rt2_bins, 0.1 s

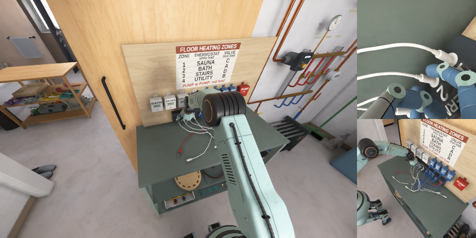R 691 -55 61, 37 0 -93, 93 0 37, 36, tips 0 28 100, 22 12 146, -22 12 146. Base. Camera 53 186 685, 72 -21 -66, -28 -96 0

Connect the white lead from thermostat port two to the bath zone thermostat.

0 127 128 131 128 128 128 192 128 128 128 128 128 128 128 128 128 128 128 128
